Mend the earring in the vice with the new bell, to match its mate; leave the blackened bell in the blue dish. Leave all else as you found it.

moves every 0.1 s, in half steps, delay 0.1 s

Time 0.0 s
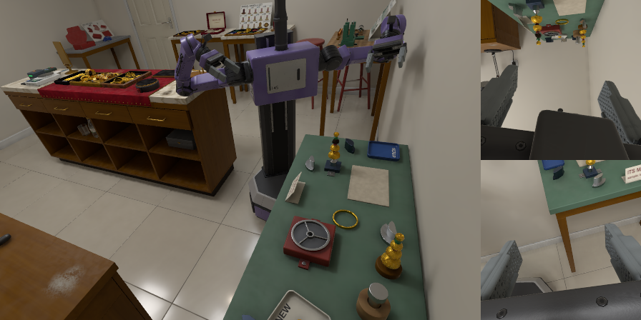C536 R482581511573551455448499415094e412611588 L621584486456544422579477443094e677602594

hold
R500496500 L500496500
R500486500e500486500 L500486500e500486500
R500470500e500470500 L500470500e500470500
R500452500e500452498 L500450500e500452500
R500436500e497440492 L500436500e500440498
R500434500e497440490 L500434500e500438496
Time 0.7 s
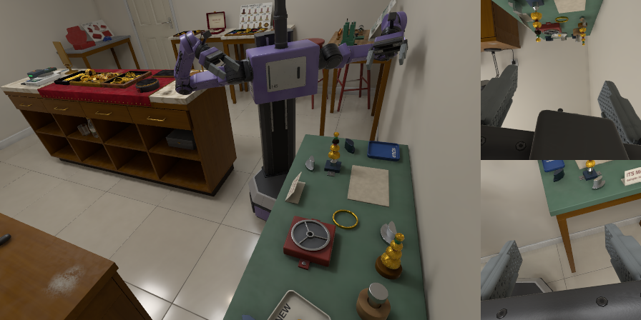C536 R482577511573551455448499415094e412608588 L621580486456544422579477443094e677599594

R500440500e499444494 L500440500e500442498
R500442500e500444498 L500442500e500444500
R500446500e500446502 L500446500e500446500
R500448500e500448502 L500448500e500448500
R500448500e500448502 L500448500e500448500
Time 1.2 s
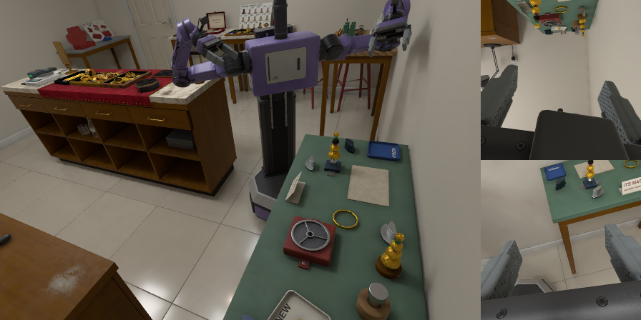C536 R483565511573551455448499415094e412597587 L621568486456544422579477443094e677587594

R500446500e500446500 L500446500e500446500
R500446500e500446500 L500446500e500448500
R500448500e500448500 L500448500e500448500
R500448500e500448500 L500450500e500450500
R500452500e502450504 L500454500e500450502
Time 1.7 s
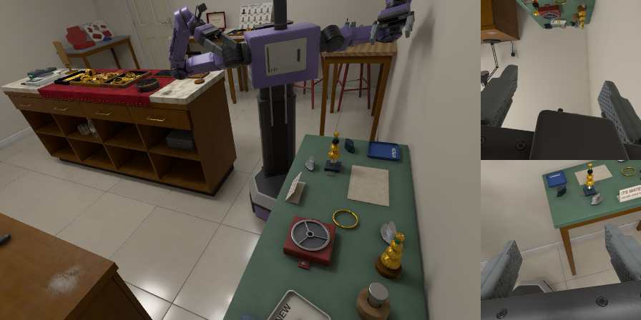C536 R483556511573551455448499415094e412587587 L621559486456544422579477443094e677577593

R500462500e503456512 L500462500e498458504
Le501472506
hold
hold
hold
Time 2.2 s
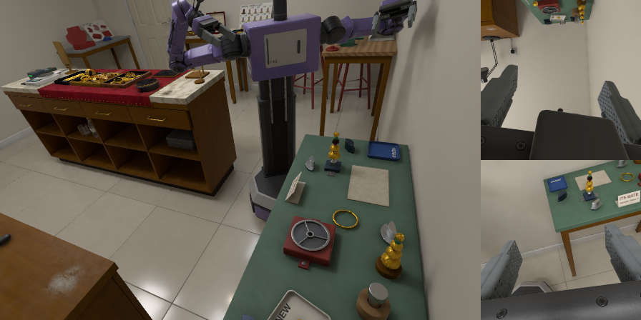C536 R482549511573551455448499415094e412579588 L621552486456544422579477443094e677570594

hold
B499500499
B494500490
B485500474
R498498504 B475501455
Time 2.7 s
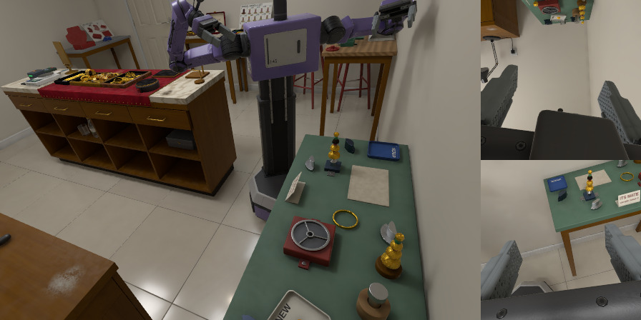C536 R482549512573551454447499415094e412579589 L621552486456544422578477442094e677569594

R495496511 L495494507 B467502440
B461502430
R497498508 B458503427
L500500500 B458503428
B462502433
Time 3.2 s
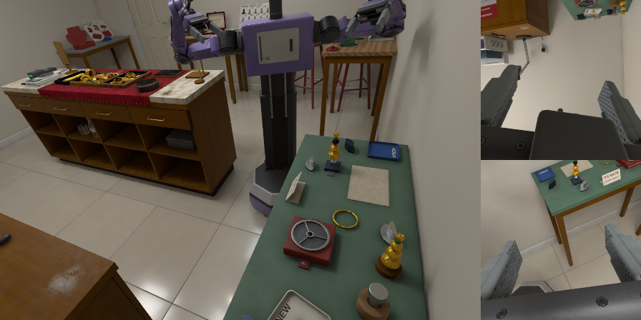C536 R465548542562551441432499427094e413579632 L595551489441545432565477428094e673569583

R502500498 B468502446
L502502498 B477501459
L502502496 B487501476
R501502492 L503502494 B498500490
R503502490 L503502494 B508500490
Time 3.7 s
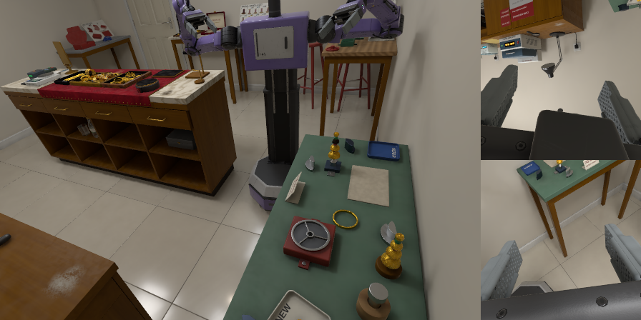C536 R456548572551551430420499441094e420579669 L575551496430544444551476418094e668569574

B518500478
R497500494 B527499463
L494502497 B536499449
B544498439
L493502495 B551497431
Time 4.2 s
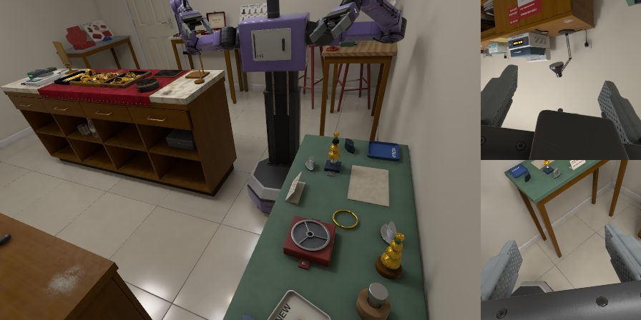C536 R449548570544551426415499448094e421579670 L561551484425544450544477413094e660569554

L495502494 B556496423
R498502498 B560496419
B562495417
B563495415
B563495416
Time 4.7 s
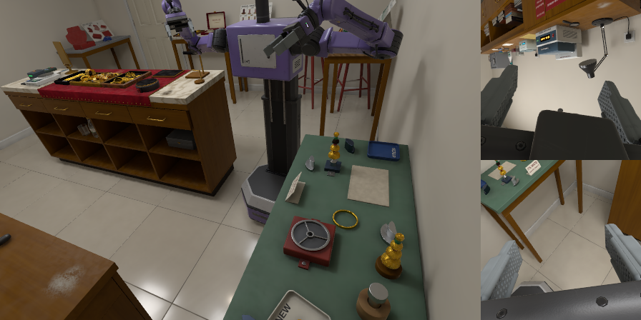C536 R426548570524551417404499472094e426579674 L512552458415544472520477405094e626569501

B560496421
B556496426
B550496432
B544497441
B536498453
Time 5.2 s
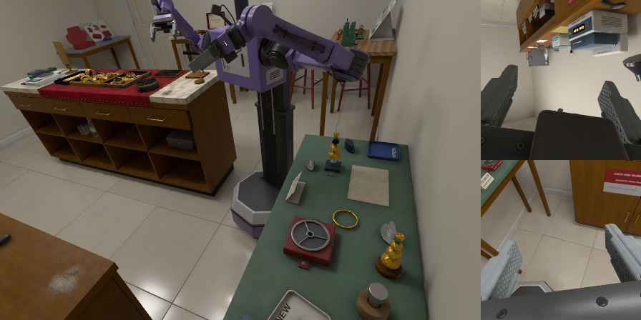C536 R403549577500551414400499499094e432579678 L455552446411545496493477403094e577569456

B528499466
L506498501 B518499477
R506498499 L508498501 B509499489
L510498501 B504499500
B506499511
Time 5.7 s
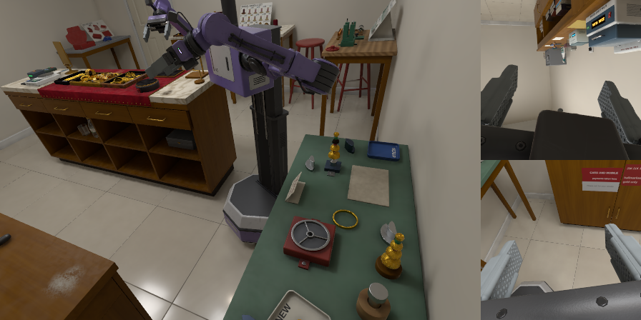C536 R394549582491551415401499510094e434579678 L430552445411545506482477404094e553569442

R502498500 B511500521
B516500531
R491502493 L493504493 B521500540
L497502494 B526500548
R500500496 B531501557
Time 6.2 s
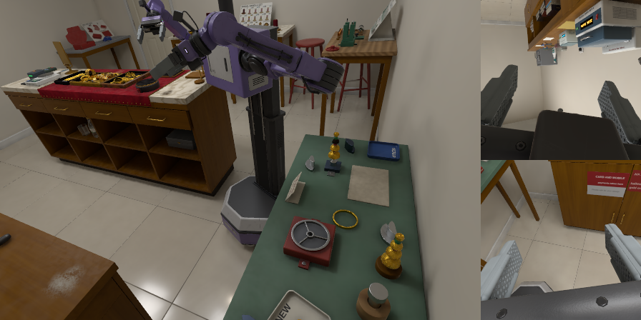C536 R388548571497551414400499503094e420579670 L435552438410544499489477403094e557570443

B534502566
L502500498 B538502573
L502502496 B541503578
B544503583
B546504588
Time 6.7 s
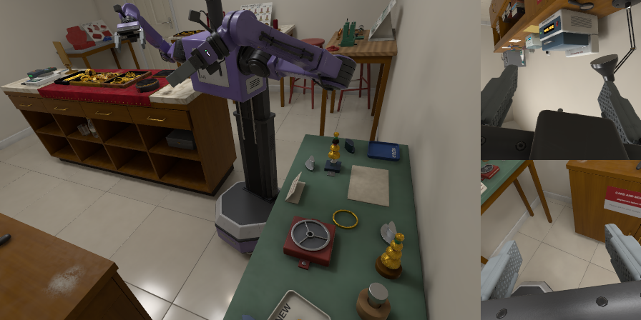C536 R376548536515551415402499481094e386579640 L451551417413544480510477403094e568570448

B548504589
B549504592
B550505592
B550505593
B550505591
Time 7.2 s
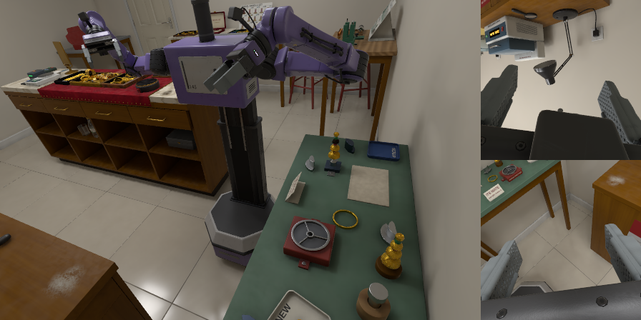C536 R372549491538551423410499456094e351579587 L477552396421544457536477410094e583570459

B548505586
B547504583
B544504579
B542504574
B539504570
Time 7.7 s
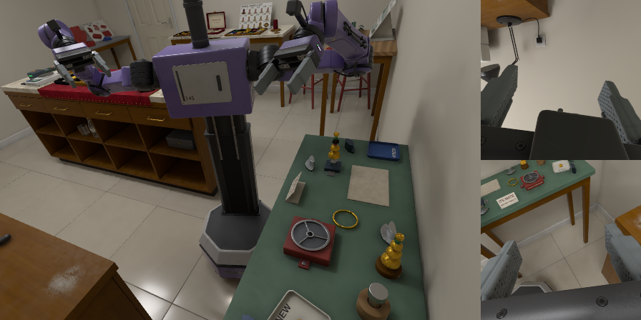C536 R384549436561551440430499428094e333579527 L514552381440544434564477427094e592570474

B536503562
B531503554
B527502547
L498498502 B523502539
R499498506 B518502530
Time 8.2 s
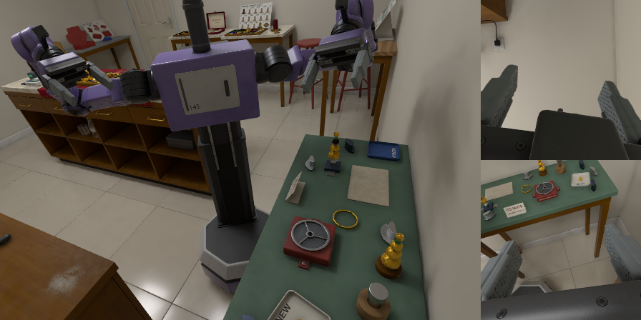C536 R402549403573551454448499415094e332579481 L541552378456545422578477442094e597570486

B513501523
B507501514
R496498504 L496498502
hold
hold
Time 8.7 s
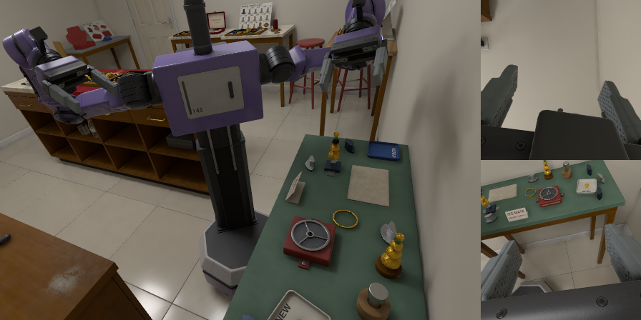C536 R409548394576551459453499412094e334579467 L549552377461544419582477448094e598570489

hold
hold
hold
hold
R500500502
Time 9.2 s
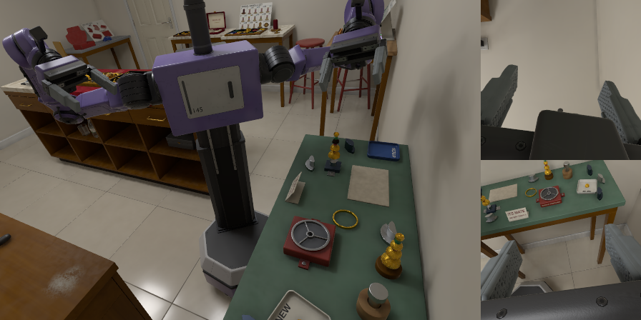C536 R409548394576551459453499412094e334579467 L549552378461544419582477448094e598569490

hold
hold
hold
B500500501
B500500508
B501500519
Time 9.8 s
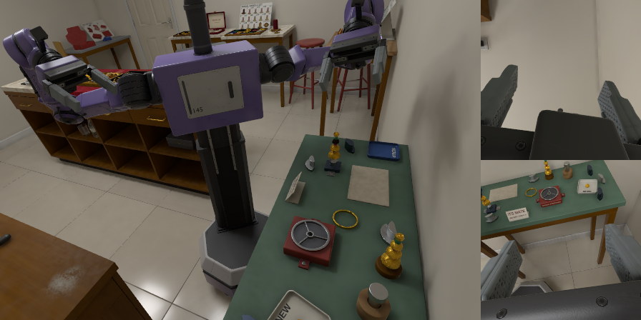C536 R409548394576551460454499411094e334579466 L549552378462544419582477448094e598569490

B501500533
L504500502 B501500545
R504500498 B501500555
B502500565
B502500572
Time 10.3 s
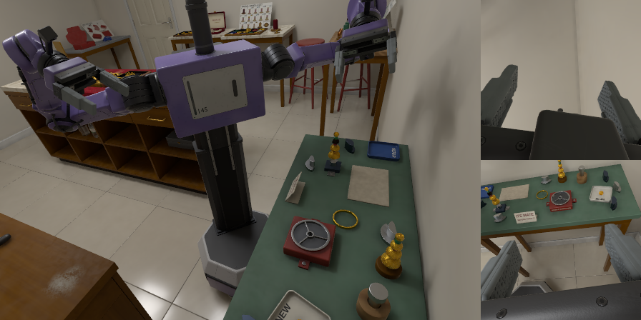C536 R422548387581551471467499406094e337579451 L564552391473544415589477460094e596570506

R502500500 B502500578
B502500582
L500500502 B503500584
B502500584
B502500582
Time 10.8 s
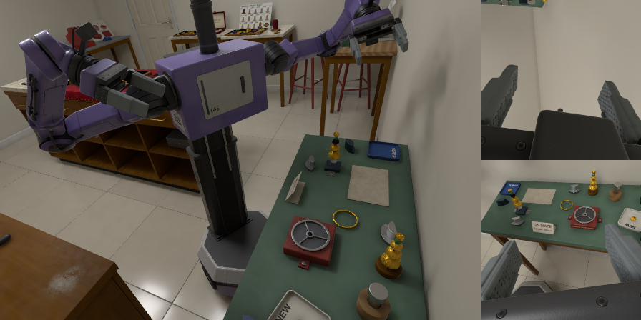C536 R452548379586551494494499400094e351579417 L586552422498544410596477486094e586570540

R500500500 B502500578
B502500572
B501500563
B501500554
B501500543
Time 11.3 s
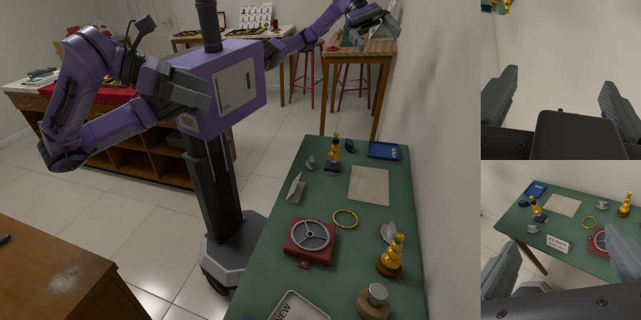C536 R479548378584551516519499402094e373579389 L598552453520544413597477510094e568570569

L500500498 B500500531
R498500498 B500500518
R496500498
L498500496
R498500498
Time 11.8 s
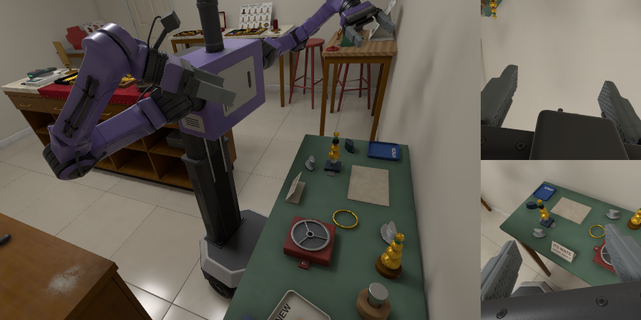C536 R487548380583551522527499404094e383579380 L600552464527544415596477518094e559570578

hold
hold
hold
R510514499503506506460 L491514493508506497460
R524532496503512512460 L480528484516512494460
R543560490508522521460 L460548464527524489460
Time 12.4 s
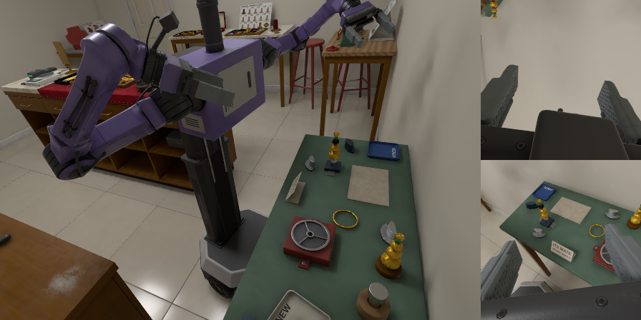C536 R486548380583551522526499404094e382579381 L600552463527544415596477518093e559569578

R563582486511530527475 L443562447535534485478
R577600483511536531500 L425572431538546482500
R587608482511542533500 L414578424540554480500
R594610479509544531500 L410582424544560480500
R598608476507548529500 L411588428548562477500
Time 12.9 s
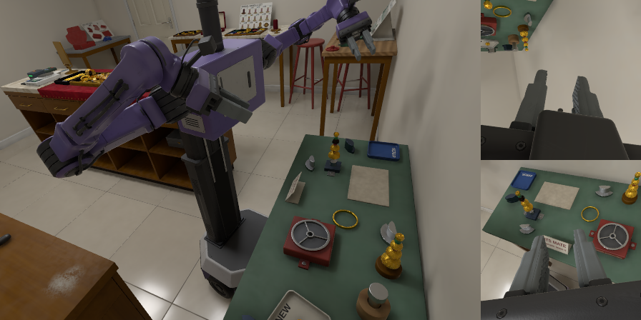C536 R498563377576564511507508401030e385573376 L589563453513560421594466490032e564559573

R600604472502550524500 L413594432552566475500
R601600466496552518500 L417596436556570475500
R609588461491550511500 L424596439558572474500
R615574461488548503500 L432592440560574474500
R619558460483544496500 L444586441562572474500
